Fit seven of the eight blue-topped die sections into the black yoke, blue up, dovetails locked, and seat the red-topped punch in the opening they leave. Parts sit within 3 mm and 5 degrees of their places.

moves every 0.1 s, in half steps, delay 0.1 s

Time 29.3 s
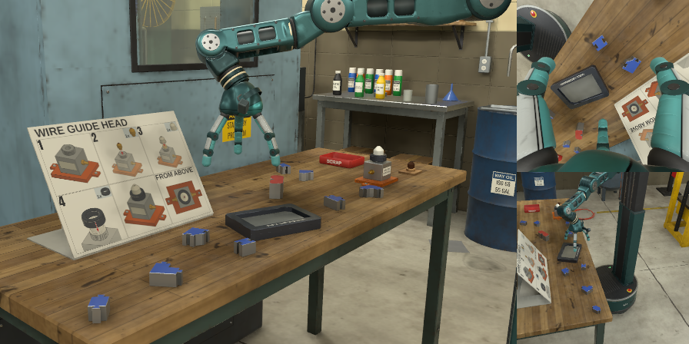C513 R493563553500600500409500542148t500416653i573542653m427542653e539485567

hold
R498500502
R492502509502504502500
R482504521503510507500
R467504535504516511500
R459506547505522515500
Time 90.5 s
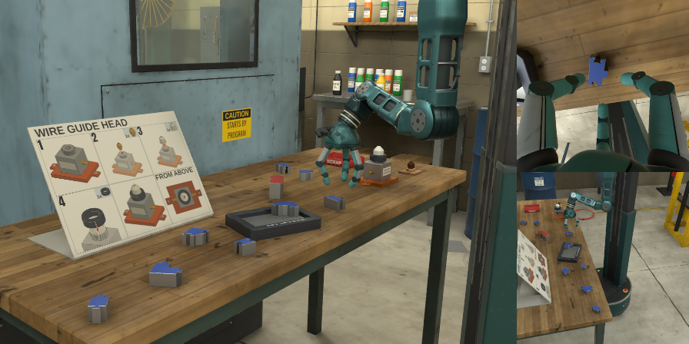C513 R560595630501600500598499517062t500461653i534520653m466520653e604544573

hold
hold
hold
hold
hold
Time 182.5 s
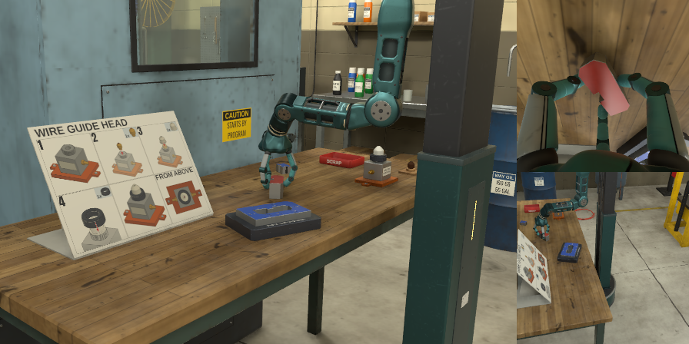C513 R516605662500600500544500410058t500463653i530517653m464521653e585544622

Rt500515495i481489493m518490495
Rt500527488i465480481m534481484
Rt500537481i456475470m542476475
Rt500532483i455474468m535480478
Rt500525487i455474470m527485484
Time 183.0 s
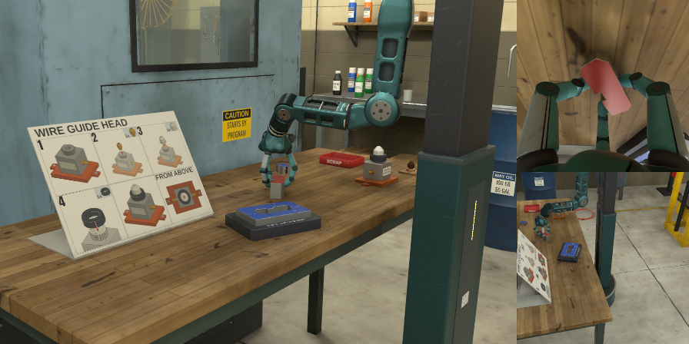C513 R516605662500600500543500410042t500474650i532518653m477513649e585544622

Rm525486483
Rm524486484
hold
hold
R502494500
R502490500
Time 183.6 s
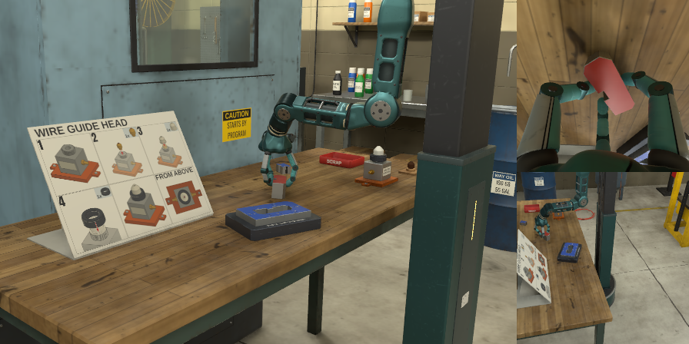C513 R516605662500600500543500410036t500481647i534520653m482510647e585544622

R502484500
R500478500
R500478500
R498482500i450471468m521488485
R500480500
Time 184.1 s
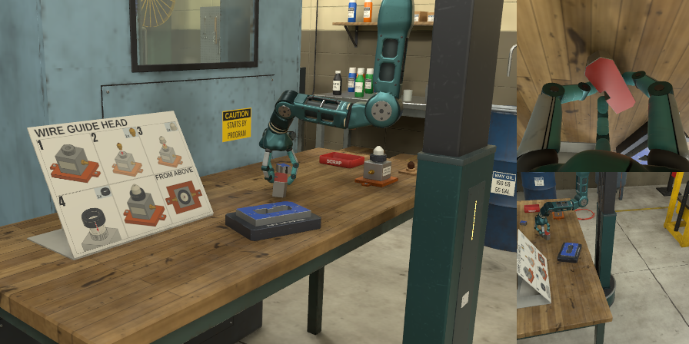C513 R516603661500600500543500410034t500483647i535520654m485509647e586544622

hold
hold
R500490500500500498500
R500490500
hold
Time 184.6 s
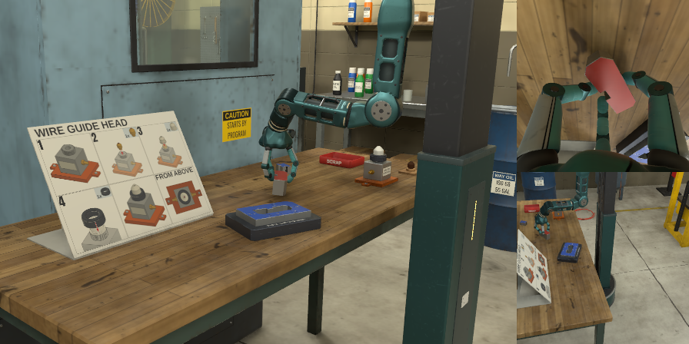C513 R516601662500600500543500410033t500484646i536521654m485509646e586544622

R502492498
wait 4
R500484500500500498500
R502476500
R500468500
R501462494
R499452473
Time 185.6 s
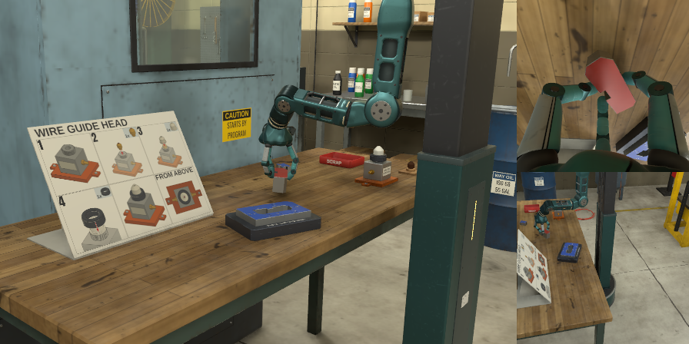C513 R516599662500600500543500410033t500484646i536521654m485509646e586544622

R495446446
R490450411499498496500
R485458381497498495500
R481468367497498495500
R482476363497500495500
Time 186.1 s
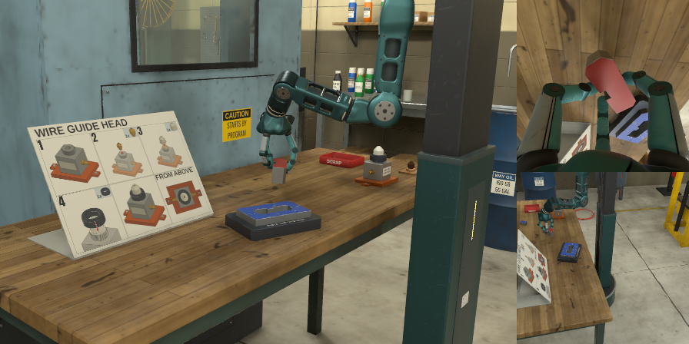C513 R514588645501600500544499410033t500484646i536521654m485508646e585544622

R482482363497500495500
R484486363495498495500
R484488361495498495500
R484490361
R482492361497500493500
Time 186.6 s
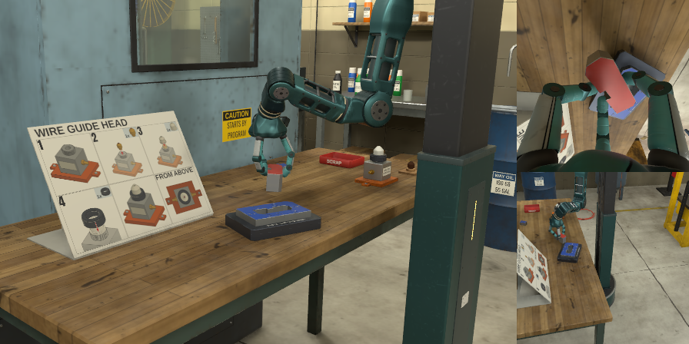C513 R509585609504600498545496411033t500484646i536521654m485508646e575543617

R482492363495498493500
R482492365
R485494369497498495500
R488494384497500495500
R490494407497500495500
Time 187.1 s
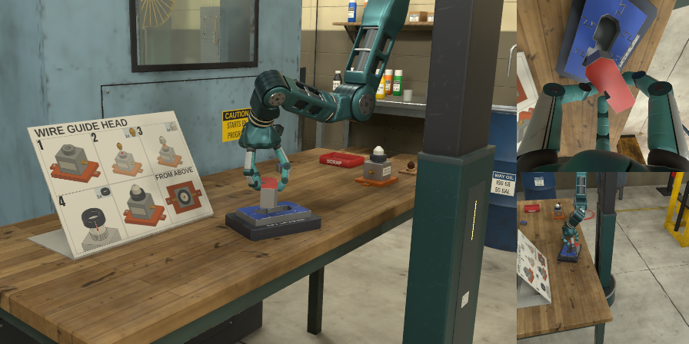C513 R505586573507600496546494412033t500484646i536521654m485508646e560537600

R492492431
R493492450
R496492467
R498490477
R500490488498498498500
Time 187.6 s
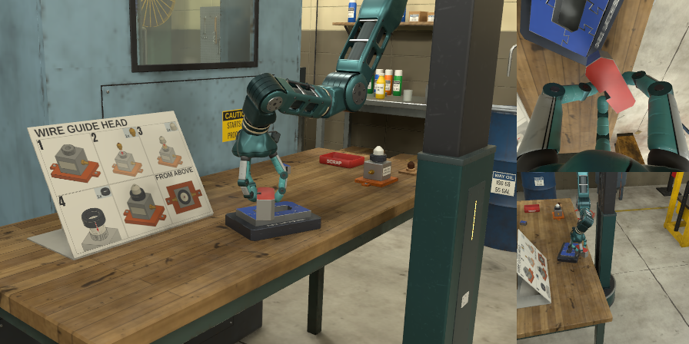C513 R503586555508600495546492412033t500484646i536521654m485508646e553530588

hold
hold
hold
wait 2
R502488502
hold
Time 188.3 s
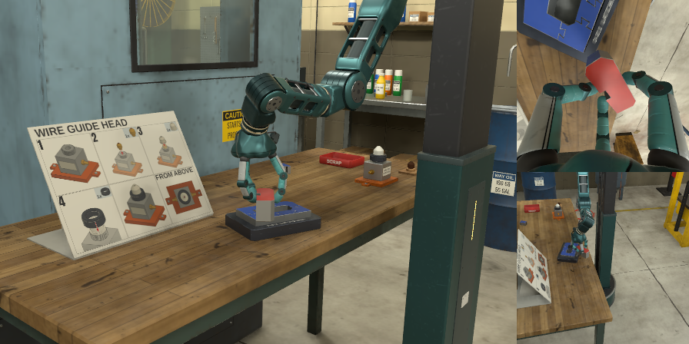C513 R502586553509599495547491412033t500484646i536521654m485508646e553529587

hold
hold
B500500497
B500500487
B500500471
R501490504 B500500456
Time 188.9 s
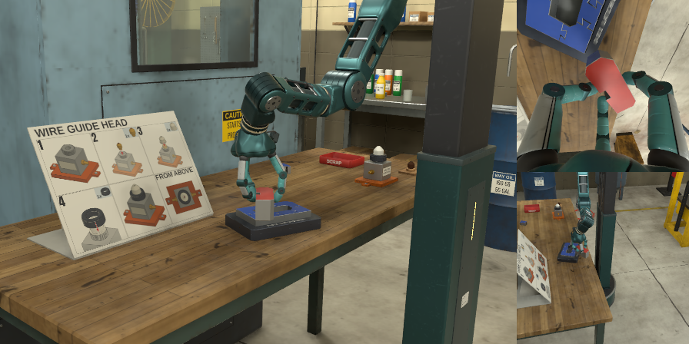C513 R502586555509599495546491411033t500484646i536521654m485508646e553529588

B500500444
R501490506498502498500 B500500435
B500500428
B500500425
B500500426
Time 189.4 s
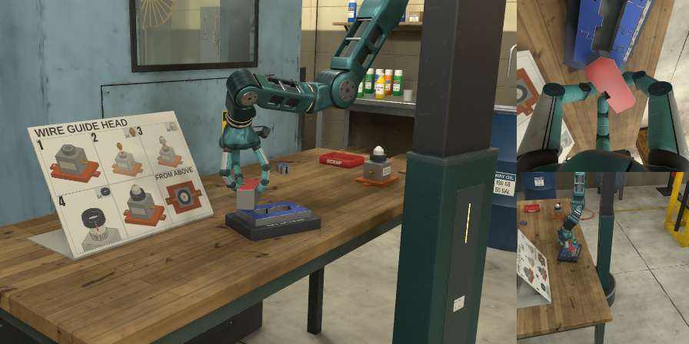C513 R493586577508599493526491404033t500484646i536521654m485508646e549529599

B500500429
B500500436
B500500446
B500500459
B500500473
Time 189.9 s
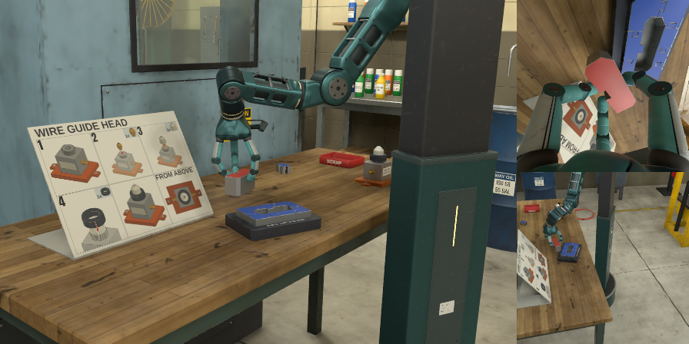C513 R488586605506599491501491400033t500484646i536521654m485508646e549529613

R503492496 B499500487
B495500492
R501490496 B485500486
B472501473
B460501460
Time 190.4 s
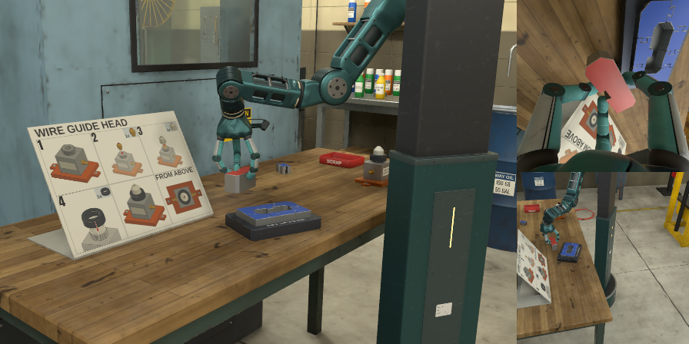C513 R489586610505599490495490401033t500484646i536521654m485508646e550529614

R507490493 B451502451
R507490495 B443503443
B437504436
B433504434
B432504434
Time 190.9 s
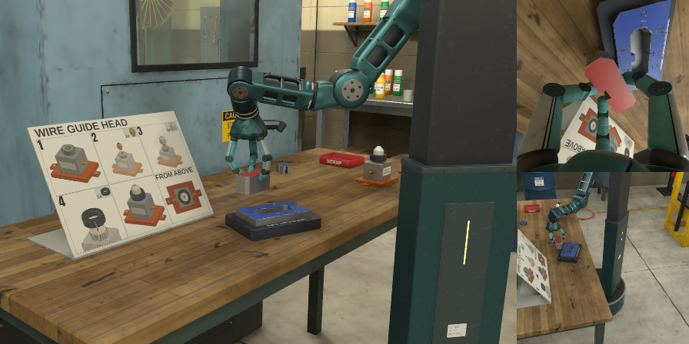C513 R499586605503599490476491403033t500484646i536521654m485508646e559529598

B434504435
B438504438
B444503445
B451502453
B462502463
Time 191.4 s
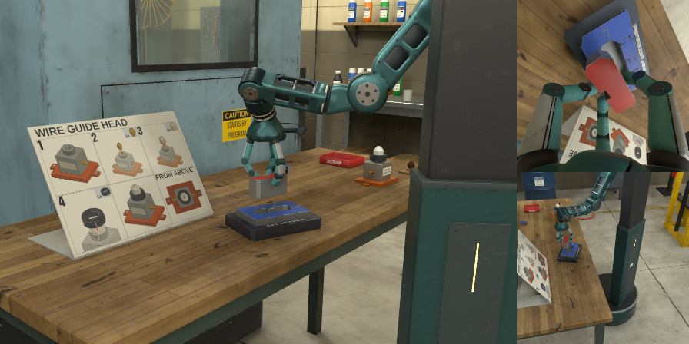C513 R509586596501599489455491411033t500484646i536521654m485508646e565529576

R499492504 B473501473
B486501486
R501490504
hold
hold
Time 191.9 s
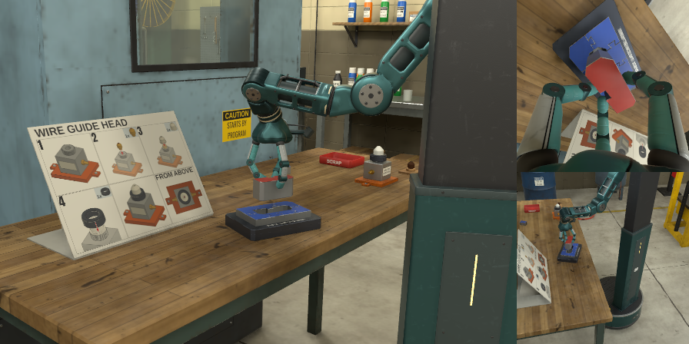C513 R511586592500599490447491415033t500484646i536521654m485508646e566529567

hold
hold
R501490494
hold
hold
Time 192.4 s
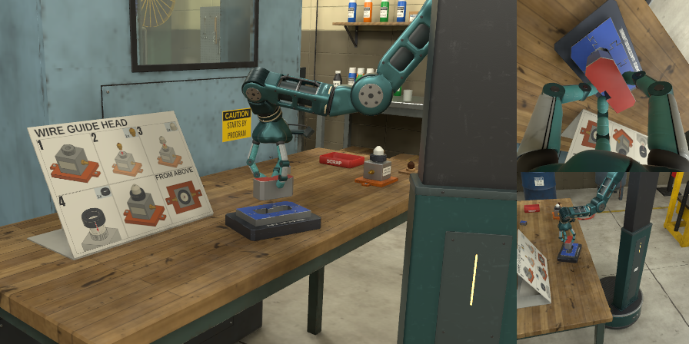C513 R511586593500599489447491415033t500484646i536521654m485508646e566529567

hold
R501504496
R499518492498500502500
R500524490
R501520492498498502500
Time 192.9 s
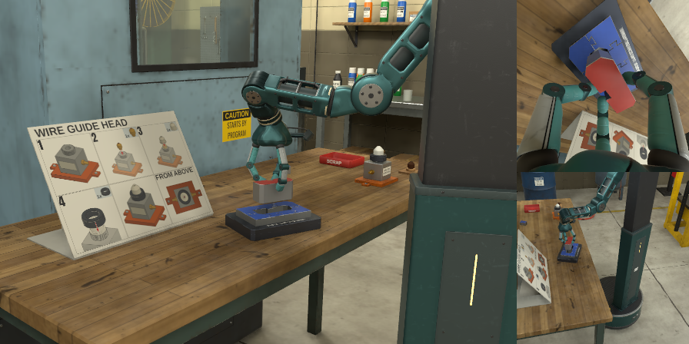C513 R511589592499599489447490416033t500484646i536521654m485508646e566529567

R501512496
R502506500
R502502500
R502500500
R502502498
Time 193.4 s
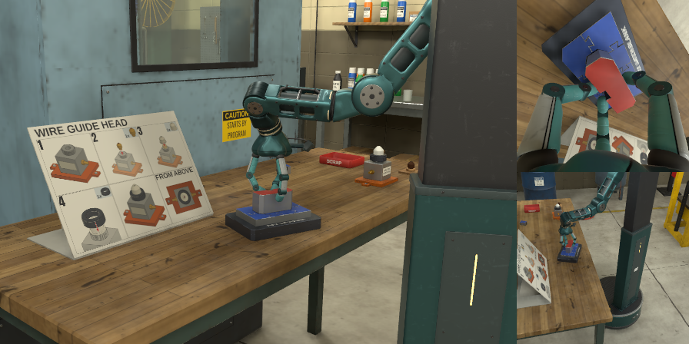C513 R511594591499599488448489415033t500484646i536521654m485508646e567530567

R502504498
R502504498
hold
hold
R502500498
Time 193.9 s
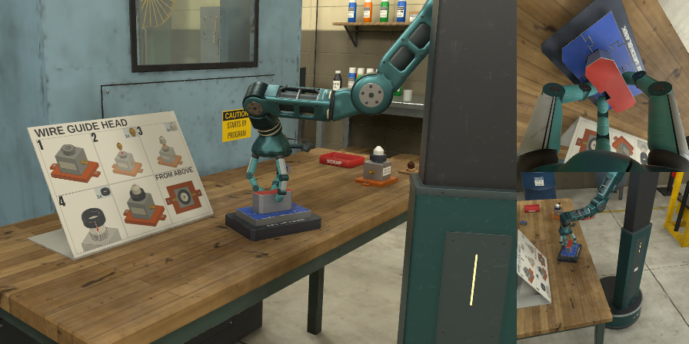C513 R511594592499599488448489415032t500484646i536521654m486508646e566529567

R502498498
R502494498
R502492498
hold
hold
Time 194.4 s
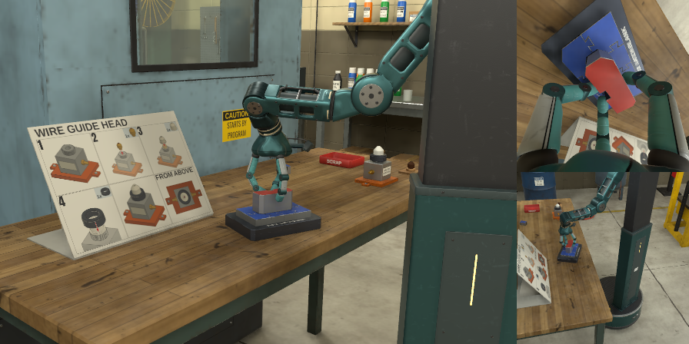C513 R511594591499599488448489415033t500484646i536521654m485508646e566529567

R500486498504500503500
R500482500506500503500
R500488500
R498496502
R500502500
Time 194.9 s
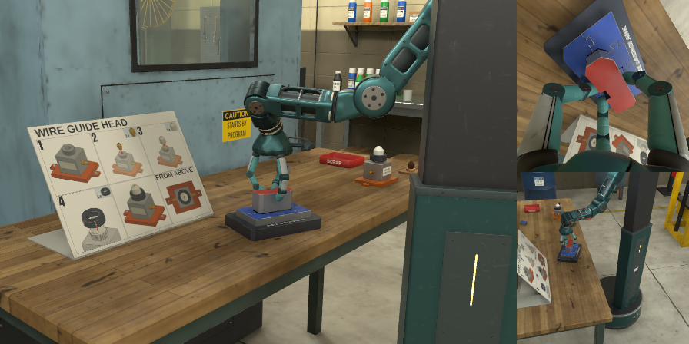C513 R511594591498600491448491415032t500484646i536521654m486508646e567530566

R500500500
R502502500
R500500500
hold
hold
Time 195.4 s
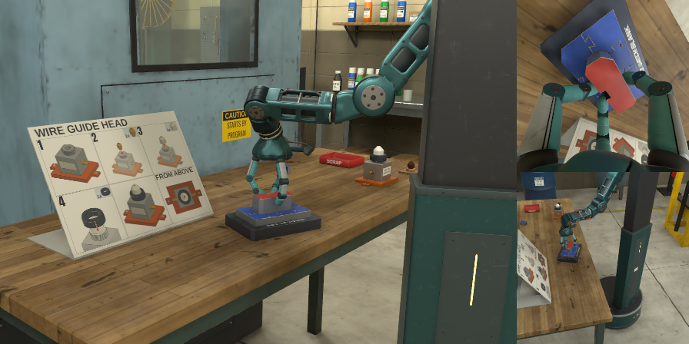C513 R511596591498600491448491415032t500485646i536521654m486508646e567530566

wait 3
R500490500
hold
hold
R500494502498500500500
R500500502496500499500
R500504502
R500506500
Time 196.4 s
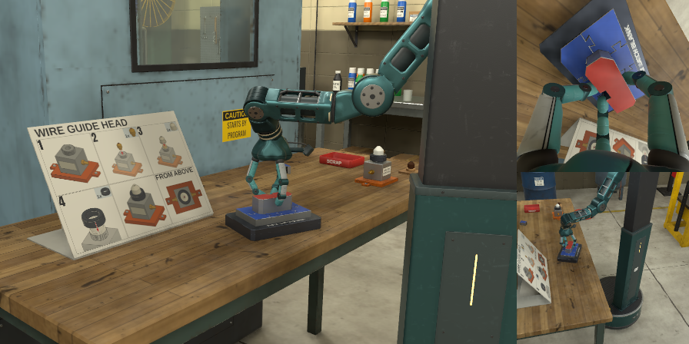C513 R511597592498599490448490415032t500485646i536521654m486508646e566529566

R500506500498500502500
R500504500
R500502500
R500498500
hold
